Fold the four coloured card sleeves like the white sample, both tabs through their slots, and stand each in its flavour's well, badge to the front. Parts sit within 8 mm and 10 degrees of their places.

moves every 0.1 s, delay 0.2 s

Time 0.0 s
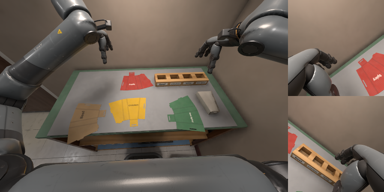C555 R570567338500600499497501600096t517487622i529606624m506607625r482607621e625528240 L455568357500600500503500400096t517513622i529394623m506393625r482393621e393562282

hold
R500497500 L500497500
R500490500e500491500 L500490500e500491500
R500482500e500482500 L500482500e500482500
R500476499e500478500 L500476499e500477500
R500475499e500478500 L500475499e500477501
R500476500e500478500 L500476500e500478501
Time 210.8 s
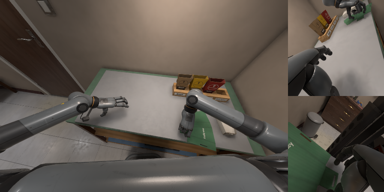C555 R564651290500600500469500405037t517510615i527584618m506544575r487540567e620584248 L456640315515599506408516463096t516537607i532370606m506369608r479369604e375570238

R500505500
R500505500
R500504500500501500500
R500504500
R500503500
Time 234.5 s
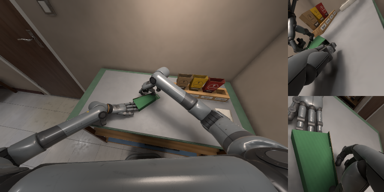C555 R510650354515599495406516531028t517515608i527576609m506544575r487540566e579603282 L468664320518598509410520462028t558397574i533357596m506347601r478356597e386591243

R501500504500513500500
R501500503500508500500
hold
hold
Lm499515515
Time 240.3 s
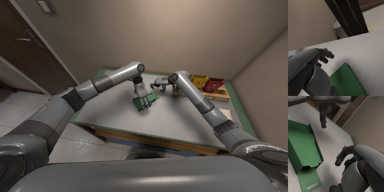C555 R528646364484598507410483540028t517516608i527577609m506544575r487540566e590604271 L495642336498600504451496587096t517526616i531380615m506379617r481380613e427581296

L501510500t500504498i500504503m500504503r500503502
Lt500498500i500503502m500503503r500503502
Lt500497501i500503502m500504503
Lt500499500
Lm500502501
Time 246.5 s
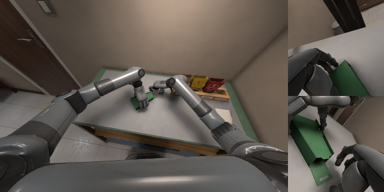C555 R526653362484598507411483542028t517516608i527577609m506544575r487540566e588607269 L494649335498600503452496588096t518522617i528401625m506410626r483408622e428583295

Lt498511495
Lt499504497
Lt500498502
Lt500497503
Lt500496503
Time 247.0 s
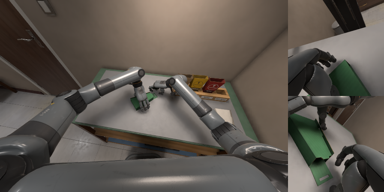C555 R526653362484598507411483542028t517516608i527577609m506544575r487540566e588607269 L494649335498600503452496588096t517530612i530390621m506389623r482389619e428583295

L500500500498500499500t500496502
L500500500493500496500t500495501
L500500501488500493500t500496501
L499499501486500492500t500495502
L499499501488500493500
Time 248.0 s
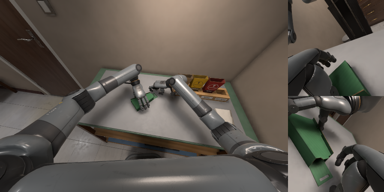C555 R526653362484598507411483542028t517516608i527577609m506544575r487540566e588607269 L494649335510598482453521586096t517519619i530390621m506388623r482389619e436583296

Lt500495503i499506503m500506502r500504502
Lt500494502i499506502m500506501r500505502
Lt499493502i500505501m500505500r500505501
Lt499491502i500503501m500505500r500505500
Lt500499500i499507500m500506500r500505500
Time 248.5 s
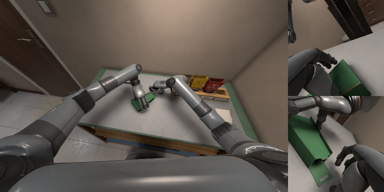C555 R526653362484598507411483542028t517516608i527577609m506544575r487540566e588607269 L494649335510598482453521586096t517513621i529397624m506395624r482394621e436583296

Lt500514494m500506500r500505500
Lt500521491i500501500m500506500r501505500
Li500497500m500506500r500505500
Lm500505500r500505500
Li500499500m500505500r501505500
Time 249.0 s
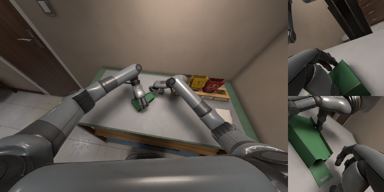C555 R526653362484598507411483542028t517516608i527577609m506544575r487540566e588607269 L494649335510598482453521586096t517525616i528401624m506404624r483402621e436583296

Lm500505500r501505500
Lm500505500r501505500
Lm500505500r500505500
Lm500505500r500505500
Lm500505500r500505500
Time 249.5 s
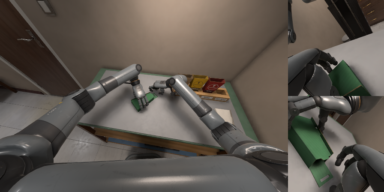C555 R526653362484598507411483542028t517516608i527577609m506544575r487540566e588607269 L494649335510598482453521586096t516530613i529399624m506412624r484410621e436583296

Lm500505500r500505500
Lm500505500r500505500
Lm500505500r500505500
Lm500505500r500505500
Lm500505500r500505500
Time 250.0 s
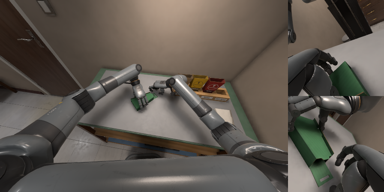C555 R526653362484598507411483542028t517516608i527577609m506544575r487540566e588607269 L494649335510598482453521586096t516530613i529399624m506420624r484418621e436583296

Lt500494503i500505501m500501500r500496500
Lt500486507i499510502m500502499
Lt500479509i499514502m500505498
Li499511502m500508498
Lt499489504m500512497
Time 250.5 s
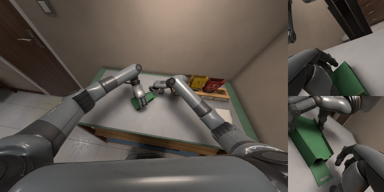C555 R526653362484598507411483542028t517516608i527577609m506544575r487540566e588607269 L494649335510598482453521586095t517524617i528406626m506420625r484417621e436583296

Lt499486503i499509499m500519497r500503500
Lt499485502i500509498m500520496r501506500
hold
Lt498489501
Lr500502500
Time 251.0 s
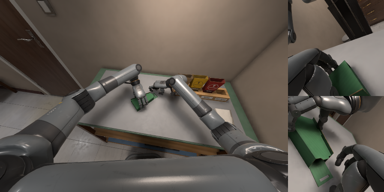C555 R526653362484598507411483542028t517516608i527577609m506544575r487540566e588607269 L494649335510598482453521586079t518512621i527414626m506419626r485421621e436583296

L500500499500500499500t497492501i500507500m500515498
R500500501500503500500 L498498498502500496500t497496500i500505500m500513498r500501500
R500499502500505500500 L497497498504500493500t497497500i500503500
R500499501500505500500 L496496498505500491500t498498500i500502500
R500500500500504500500 L497496498505500492500t498498500i501500500m500511498r500502500
R500501500500503500500 Lt499498500m500511498
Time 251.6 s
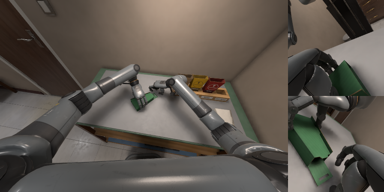C555 R525653363485598508413483545028t517516608i527577609m506544575r487540566e588607268 L494648335516598485454521586080t517514620i527415626m506420626r485422621e432585295

Lt499498500i501499500m500512498
L500500500t499498500m500511498r500502500
Lt499498500
R496500500500498500500 L499500500500500499500r500501500
R484502499500492500500 Lt500498501
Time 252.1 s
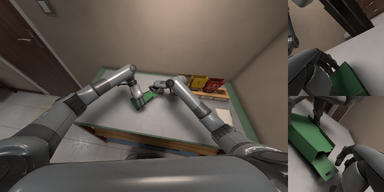C555 R525653363485598508415483549028t517516608i527577609m506544575r487540566e588608267 L493647334523597490455520587082t516516619i527414626m506422626r485424621e427586293

R476502499500488500500 L500500500r500499500
R480498497500492500500
R489493496
R494490495
R494488495t501499500
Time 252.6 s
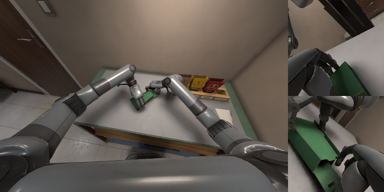C555 R518653362484598507409483539028t517516608i527577609m506544575r487540566e585607271 L493648334524597489456520587083t517517619i527414626m506423626r485424621e427586292

R492489495
R490491495
R491494495
R493497495
R494498496
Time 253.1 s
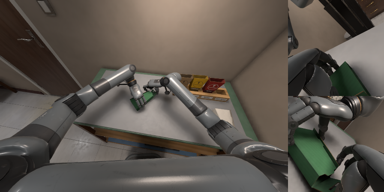C555 R514648360484598507409482538029t517515608i527577609m506544575r487540566e585607271 L493647334524597489456520587083t517517619i527414626m506423626r485424621e427586293

R495499497
R495500498t500501500
R496501498
hold
R502499500t501501500
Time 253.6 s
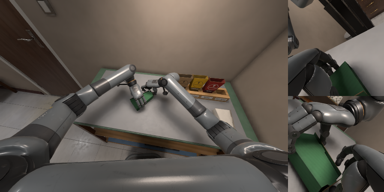C555 R511647358484598507409483538028t517515608i527577609m506544575r487540566e584608271 L493648334524597490456520587083t518517619i527414626m506423626r485424621e427586293

R509496505
R517490510
R520481513
R518474511t500499500
R514471508
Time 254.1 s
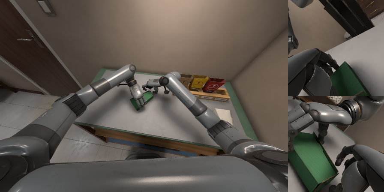C555 R514645360484598507409482538028t518516608i527577609m506544575r487540566e586606272 L493647334524597490456520587083t517517619i527414626m506423626r485424621e427586293

R508475505
R503486502
hold
hold
R500500500
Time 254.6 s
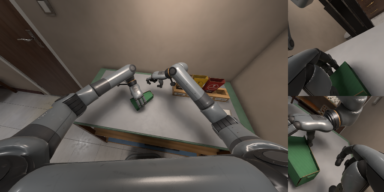C555 R520633364484598507409482538028t517515608i527577609m506544575r487540566e589602275 L493647334524597490456520587083t517517619i527414626m506423626r485424621e427586293

Rt500500502i500502503m500500502 Lt498497500m500509498r500501500
Rt500495509i501509511m500502515r500499508
Rt499485514i501519514m500520537r500502529
Rt500477511i502524509m500550544r498530551
Rt500478504i501514503m500557530r496558544
Rm500535510r495559522
Ri500503499m500517500r497537502
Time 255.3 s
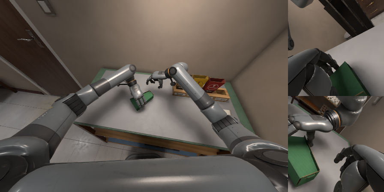C555 R520633364484598507409482538064t517500622i528598624m506564615r487544600e589602275 L493648334524597490456520587082t516517618i527414626m506423626r485424621e427586293

Rm500509500r498516498
hold
R501499499t500510502i499492502m500495500r500498499 L500497499499500500500
R504496497t500512502i499486502m500488500r501490500 L500486498497498500500e494494502
R507492495i499486501r501489500 L501477496494495500500
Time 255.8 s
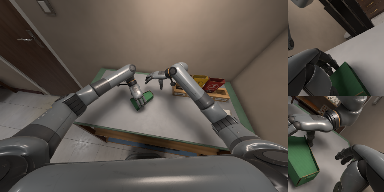C555 R520633364484598507409482538096t517487622i529606623m506607625r482606621e589602275 L493648334524597490456520587082t516517618i527414626m506423626r485424621e427586293

R508490494t500506500i500496500m500491500r501490500 L502479493488489501500
R509488493t500504500i500498500m500496500r500496500 L502486490481484501500
R509486492500501499500t500501500i500501500m500501500r500497500 L503488490477481500500
R509483491500502499500t500505501i500496500m500500499r500498500 L504488491476480500500
R508481489t500502500i500498500m500498500 L504488492476480501500
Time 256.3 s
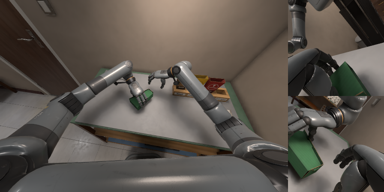C555 R524628361484598507409482538075t517501624i528592625m506592625r483592621e592601273 L494639331525594476443534574082t516517618i527414626m506423626r485424621e424585292

R507478488499502500500t500503500i500499500m500499500 L506486494476479501500
R505476489499504500500t500507500i500498500m500498500 L506485498476479500500e488506490
R502475489499505499500t500499500i500501500m500500499e504499496 L506487500475479500500e487506490
R500473488499505499500i500501500m500499500 L506487503475479500500
R498473488500505499500 L505487505475479500500
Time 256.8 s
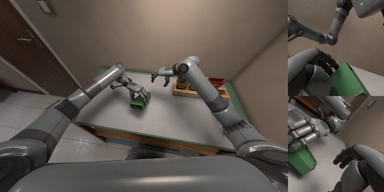C555 R528618356485599507411483543068t517506624i527589625m506592625r483591621e597600270 L497631327539577449422557526082t516517618i527414626m506423626r485424621e419589288

R495474487500505499500 L504487507476479501500
R490476487499504499500 L505488509476479501500
R485480487499504499500 L504490511476479500500e484503485
R480486488 L502491514475479500500e484503485
R478492490500502500500 L501492515476479501500e487508481
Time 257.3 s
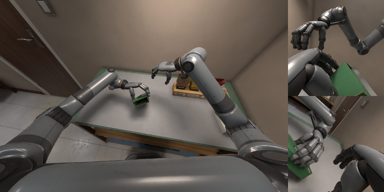C555 R526603349487599508415485551070t517503624i528590625m506591625r483591621e599598270 L501623330560551438422554469082t516517618i527414626m506423626r485424621e411593280

R478496491 L501493516476479501500
R480498492 L499495517477480500500
R481500494 L498497517478481500500e487500487
R483502495 L497499515481483501500e489500488
R485502496 L497500512484486501500
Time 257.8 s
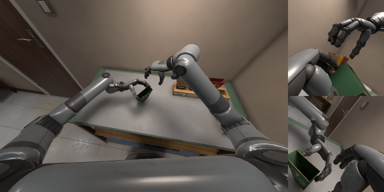C555 R515599344488599508417486554070t517503624i528590625m506591625r483591621e595599274 L502618339582525449443528422082t516517618i527414626m506423626r485424621e404595272

R487500496 L498499509489490500500
R490500496 L499500506492493500500
R492501497
R494501498 L500500501
hold
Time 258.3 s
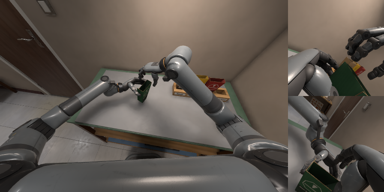C555 R507600342488599508417486554070t517503624i528590625m506591625r483591621e592599276 L501617345592514464463504407082t516517618i527414626m506423626r485424621e399593269

hold
R499501500t500499500
R497509499498500500500t500503500i500496500m500495500r500495500
R495517498496501500500
R494522498495501499500i500496500m500495500r500495500
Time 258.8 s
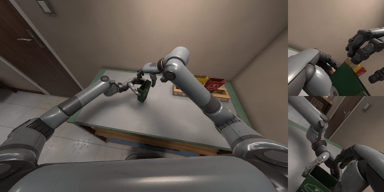C555 R505601341488599507417486554070t517503624i528590625m506591625r484590621e591600276 L501617346593514465464503407082t516517618i527414626m506423626r485424621e399593269

R493523498495501499500t500503500i500496500m500495500r500495500
R494520498496501500500t500503500i500496500m500495500r500495500
R496515498497501500500t500503500i500496500m500495500r500495500
R498508499t500503500i500496500m500495500r500495500
R499503500t500504500i500496500m500495500r500495500
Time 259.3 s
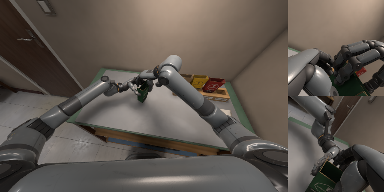C555 R502612340489599499418492556057t517508624i527583625m506581625r484581621e589603274 L501617346592514465464503407082t516517618i527414626m506423626r485424621e399593269

Ri500495500m500495500r500495500
Rt499504500i500495500m500495500r500495500
Rt499504500i499495500m500495500r500495500
Rt500504500i499494500m500495500r500495500
Rt500505500i499494500m500495500r500495500
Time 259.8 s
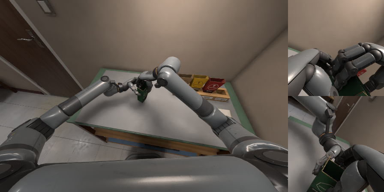C555 R501613340489599499418492556044t517514624i526575625m506573625r485573621e589603274 L501617346592514465464503407082t516517618i527414626m506423626r485424621e399593269

Rt500505500i499494500m500495500r500495500
Rt500506500i499494500m500495500r500495500
Rt500506500i499494500m500495500r500495500 Lt500498501m500508498r500499500
Rt500501500i499494500m500499500r500499500 Lt500499500m500504499
Rt500505499i500498499m500499499r500498499 L499500500t500499500m500499500r500501500
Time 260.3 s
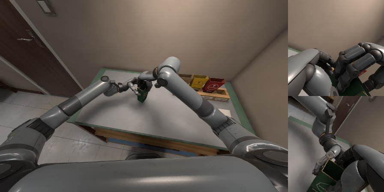C555 R501613340489599499418492556032t517519624i525567625m506567625r486567621e589603274 L501617345592514464464503407082t516517618i527414626m506423626r485424621e399593269

Rt501510499i500497499m500498499r500498499 Lt500501500i500499500r500499500
Rt501514498i500495498m500497499 Lt500502500i500498500m500499500r500498500
Rt501514497i500494498m500496499 Lt500503499i500497500m500498499r500497500
Lt500504499i500496500m500497500r500496500
Lt500509496i501486499m500488499r499487500
Lt500514491i502477494m500479499r498481500
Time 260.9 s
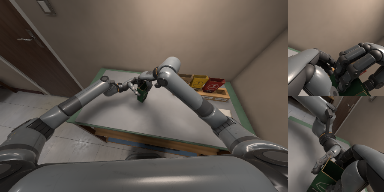C555 R501613340489599499418492556029t517520624i525566625m506566625r486566621e589603274 L501617346592514464464503407087t516520618i527412626m506421626r485422621e399593269

Li502477491m500472497r497472497
Lt501507494i503477487m500473492r497466488
Lt501503497i502483488m500473485r497470485
Lt500502497i501489490r498482488
Li501493494r499491493
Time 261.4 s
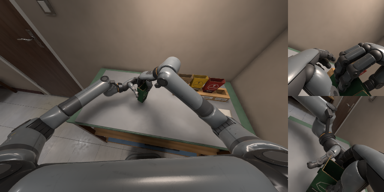C555 R501613340489599499418492556029t517520624i525566625m506566625r486566621e589603274 L501617346592514465464503407096t516535609i530383617m506390622r482389617e399593269

Lm500494495
hold
hold
Lr500500499
L499500500
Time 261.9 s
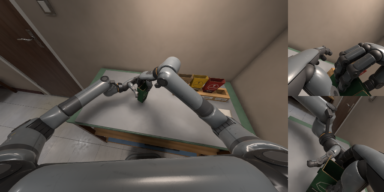C555 R501613340489599499418492556029t517520624i525566625m506566625r486566621e589603274 L501617346592514465464503407096t517537606i532370607m506369608r480369605e399593269

L494499502
L486497505
R504497498 L475496509
R511492497 L466496511502501502500
R521487496 L463497507507505506500
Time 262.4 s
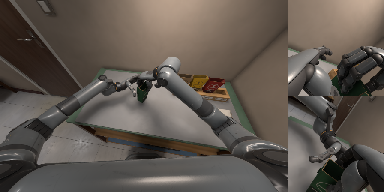C555 R501613340489599499418492556029t517520624i525566625m506566625r486566621e588603274 L497616347592514465464503407096t517537606i532370607m506369607r480370604e398592268

R530483494500501500500 L466499499514511512500e491485505
R542483494500504500500 L472502493520515516500e491482507
R553486494500508499500 L478504489522517518500
R560491495500512499500e526498466 L482505485522517518500
R564495497500515499500e523499461 L483505484522517518500
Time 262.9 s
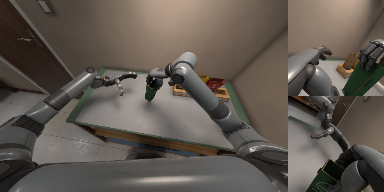C555 R517605337489599499420492560029t517520624i525566625m506566625r486566621e597601269 L479617347581540456447516417096t517537606i532370607m506369607r480369604e394586269

R564498497501517499500e520498460 L483506484522516518500
R565499498501517498500t500512498e517498460 L483506485522516518500
R565499498500517498500 L483506484522517519500
R565499498500517499500 L483507484522517519500
R566499498501518499500 L484507483521516518500
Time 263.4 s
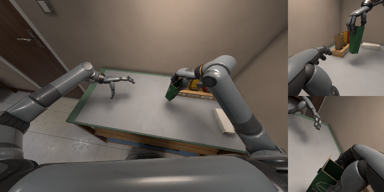C555 R552603335491600504440492580029t517520624i525566625m506566625r486566621e609600248 L468622339547580462419522446096t517537606i532370607m506369607r480369604e389578268

R566499498501517498500 L484507483521515517500
R566499499501517498500 L485507485519514516500
R565499499501517499500 L488506487515512513500
R565499499500518499500 L491504491512509510500
R565499499500517499500 L493504493509507508500
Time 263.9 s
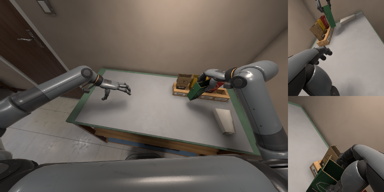C555 R587602334495600508468491594029t517520624i525566625m506566625r486566621e612599232 L458627332510599489403507479096t517537606i532370607m506369607r480369604e382569262

R566499498501517498500 L496503495505504505500
R564499498501517498500 L499501498
R564499500502517499500 L499500500500500500500
R561500504503516499500
R550503513507513498500
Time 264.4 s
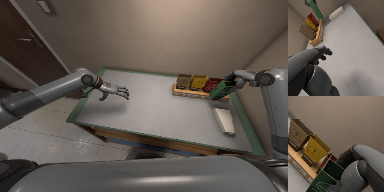C555 R622602333499599510499490599029t517520624i525566625m506566625r486566621e612598226 L456628329500600500401500488096t517537606i532370607m506369607r480369604e380566259

R533505524511508497500
R517507527512504497500
R507506524510501498500
R502504516507500499500
hold
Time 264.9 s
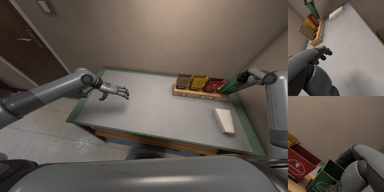C555 R642604343504597525515475596029t517520624i525566625m506566625r486566621e611599230 L455628329500600500401500488096t517537606i532370607m506369607r480369604e380566259

hold
hold
hold
R499500501
hold
hold
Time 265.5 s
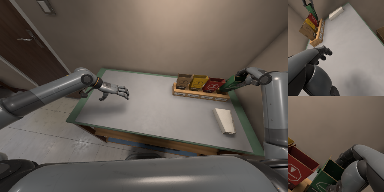C555 R643604346505596529515470594029t517520624i525566625m506566625r486566621e610601232 L456628329500600500401500488096t517537606i532370607m506369607r480369604e380566259

R500501500
R500507498501499499500
R501514495503498498500
R501517494504499498500
R500517493504500499500
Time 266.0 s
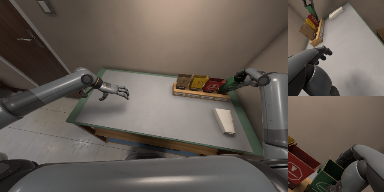C555 R642606345506595530513469594029t517520624i525566625m506566625r486566621e610601231 L456628329500600500401500488096t517537606i532370607m506369607r480369604e380566259

R499510494
R499505495499500500500
R500502503495499501500
R501504511491499502500
R502505518487500502500
